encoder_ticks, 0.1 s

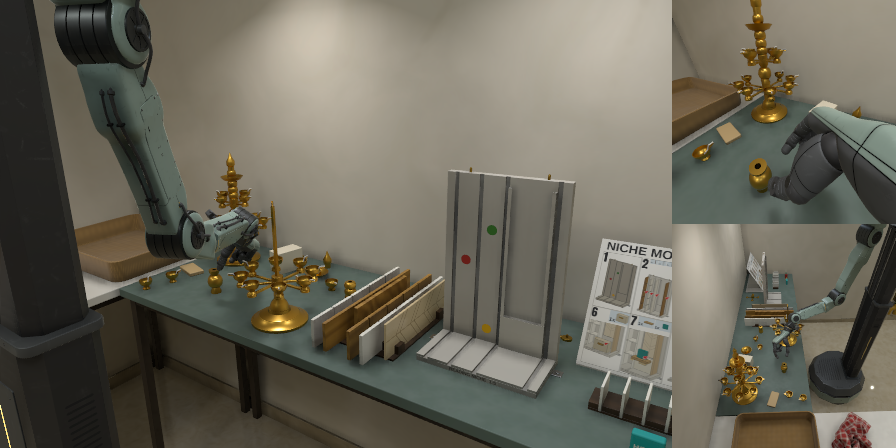R joints -25 14 70 31 -42 8, 591 371 907, -15 57 -81, 97 23 -1, 26, tips 19 25 149, 20 87 150, 8 53 89, -13 49 80. Torso joints 827. Base. Camera -415 -843 1484, 75 59 -29, 61 -79 -3
1769,2209,2840,2406,1569,2138,26,19,25,149,20,87,150,8,53,89,-13,49,80,827,0,0,2048

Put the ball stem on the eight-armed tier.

1766,2208,2840,2402,1572,2141,26,19,25,149,20,87,150,8,53,89,-13,49,80,827,0,0,2048
